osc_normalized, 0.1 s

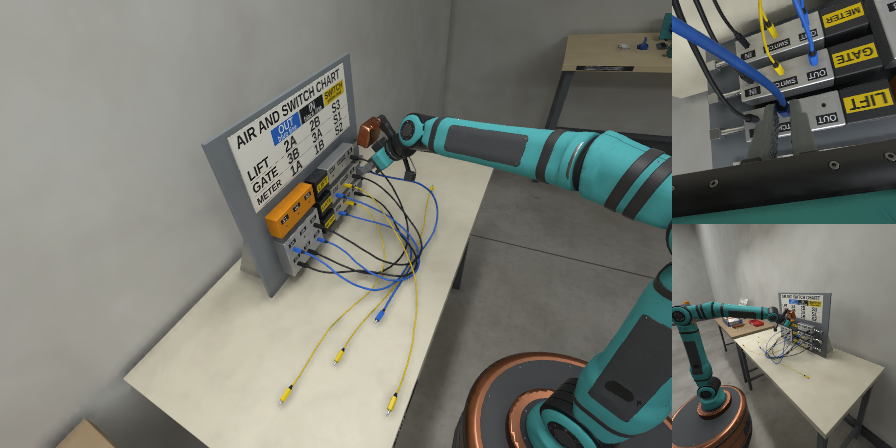R 671 -392 237, 72 -23 -66, 30 95 -1, 14. Camera 409 413 756, 34 -68 -65, -93 -34 -13

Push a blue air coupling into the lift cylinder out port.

[0.099, 0.036, -0.021, 0.000, 0.000, 0.039, 0.99]
